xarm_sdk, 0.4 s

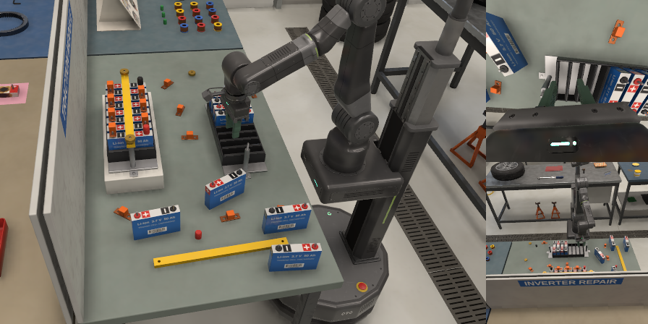R 478 9 127, 0 -2 -100, 20 -98 2, 40. Base. Camera 765 1121 1067, -21 -70 -68, -97 21 8
arm.set_servo_cartesian([477.6, 9.3, 126.6, 178.8, 0.4, 11.7])
arm.set_gripper_position(307)
base.move(0.0, 0.0, 0.0)

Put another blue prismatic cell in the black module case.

arm.set_servo_cartesian([509.8, 117.9, 125.6, 179.6, -0.2, 20.4])
base.move(0.0, 0.1, 0.0)
